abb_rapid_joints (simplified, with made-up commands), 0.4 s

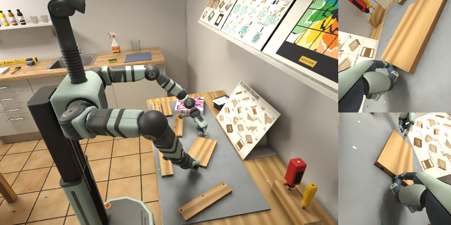R joints 105 30 20 103 -6 16 -67, 491 -173 19, 0 -1 -100, 80 61 -1, 0, tips 28 65 79, 27 87 103, 5 34 54, -8 32 50. L joints 94 2 3 55 -28 -15 -44, 619 103 23, 0 2 -100, -58 81 1, 0, tips 27 -66 79, 23 -94 102, 5 -34 53, -9 -32 49. Torso joints 832. Base. Camera 323 -878 816, 10 85 -53, 99 -16 -7
T_ROB_R: MoveAbsJ [104.9,30.2,20.2,103.3,-5.9,15.8,-66.8], v10, fine, tool0;
T_ROB_R: g_MoveTo 0.0;
T_ROB_R: Set_thumb [27.7,65.3,79.5];
T_ROB_R: Set_index [26.6,87.4,103.0];
T_ROB_R: Set_middle [4.6,33.9,53.7];
T_ROB_R: Set_ring [-8.0,32.0,49.7];
T_ROB_L: MoveAbsJ [94.0,2.4,2.9,55.3,-27.5,-14.9,-44.5], v10, fine, tool0;
T_ROB_L: g_MoveTo 0.0;
T_ROB_L: Set_thumb [27.1,-65.9,79.2];
T_ROB_L: Set_index [22.5,-94.0,101.9];
T_ROB_L: Set_middle [4.6,-33.6,53.5];
T_ROB_L: Set_ring [-8.6,-32.0,49.4];
Set_torso [831.9];
Set_base [0.0,0.0,0.0];

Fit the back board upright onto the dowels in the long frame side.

T_ROB_R: MoveAbsJ [105.1,31.9,20.6,113.0,-5.6,25.2,-67.8], v150, fine, tool0;
T_ROB_R: Set_thumb [27.8,65.6,79.6];
T_ROB_R: Set_index [31.9,106.5,93.9];
T_ROB_R: Set_middle [4.6,34.0,53.6];
T_ROB_R: Set_ring [-8.0,31.5,49.7];
T_ROB_L: MoveAbsJ [91.8,1.2,3.1,50.9,-32.1,-20.7,-48.1], v60, fine, tool0;
T_ROB_L: Set_thumb [27.0,-65.8,79.2];
T_ROB_L: Set_index [36.5,-100.9,96.4];
T_ROB_L: Set_middle [4.6,-33.4,54.1];
T_ROB_L: Set_ring [-8.7,-32.2,49.6];
Set_base [0.0,-0.1,0.0];
